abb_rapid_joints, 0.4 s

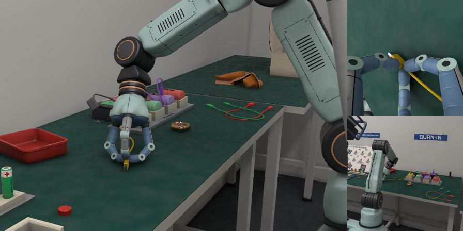R joints -10 10 102 33 66 61, 415 206 9, -21 50 -84, 32 -78 -54, 8, tips 0 -18 131, 7 3 132, -9 4 132. Torso joints 27. Base. Camera -85 1070 381, 40 -88 -26, -91 -42 3
MoveAbsJ [-10.5,10.3,102.0,32.9,65.6,61.1], vmax, fine, tool0;
g_MoveTo 7.6;
Set_thumb [0.0,-17.9,130.6];
Set_index [7.3,2.7,132.4];
Set_middle [-9.0,3.7,132.3];
Set_torso [26.9];
Set_base [0.0,0.0,0.0];

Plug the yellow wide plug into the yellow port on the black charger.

MoveAbsJ [-9.8,8.8,100.2,32.0,68.7,62.5], vmax, fine, tool0;
g_MoveTo 0.0;
Set_thumb [0.0,-14.8,130.2];
Set_index [-0.1,0.2,127.7];
Set_middle [-1.1,0.6,127.7];
Set_base [0.0,0.1,0.0];
